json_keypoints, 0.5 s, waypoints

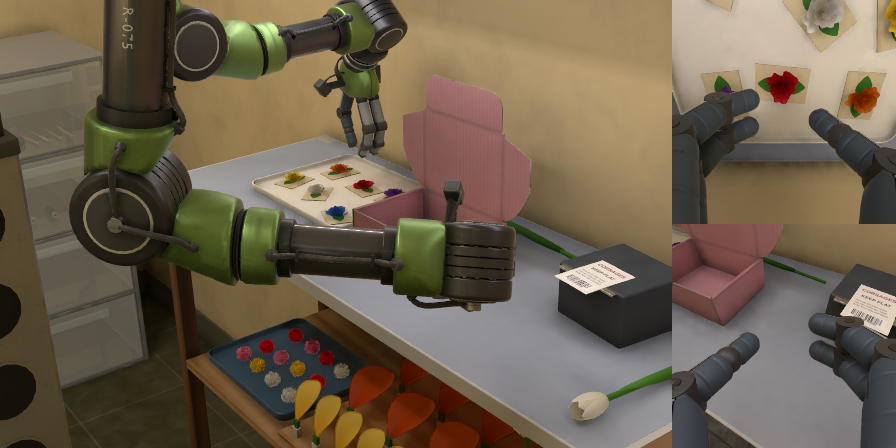R 426 -241 129, 81 43 -40, 50 -86 10, 37, tips 0 -27 145, 12 26 147, -12 26 147. L 639 283 92, 0 0 -100, 10 99 0, 37, tips 0 28 145, 12 -26 147, -12 -26 147. Base. Camera -326 -1044 651, 52 76 -40, 81 -58 -4
{"right": {"points": [328.7, -291.8, 176.3, 412.2, -216.2, 126.1, 440.4, -265.1, 131.6], "thumb": [0.0, -27.4, 145.5], "index": [11.5, 26.5, 146.7], "middle": [-11.5, 26.5, 146.7]}, "left": {"points": [638.6, 282.6, 211.7, 642.0, 311.3, 91.9, 636.1, 254.7, 91.6], "thumb": [0.0, 27.6, 145.3], "index": [11.5, -26.5, 146.7], "middle": [-11.5, -26.5, 146.7]}, "base": [0.0, 0.0, 0.000]}

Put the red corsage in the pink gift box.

{"right": {"points": [329.8, -291.6, 175.9, 413.2, -215.9, 125.6, 441.7, -265.2, 131.2], "thumb": [0.0, -28.0, 145.4], "index": [11.5, 26.5, 146.1], "middle": [-11.5, 26.5, 146.1]}, "left": {"points": [642.8, 278.9, 140.2, 646.2, 307.6, 20.3, 639.8, 251.0, 20.1], "thumb": [0.0, 27.9, 145.3], "index": [11.5, -26.6, 146.2], "middle": [-11.5, -26.6, 146.2]}}
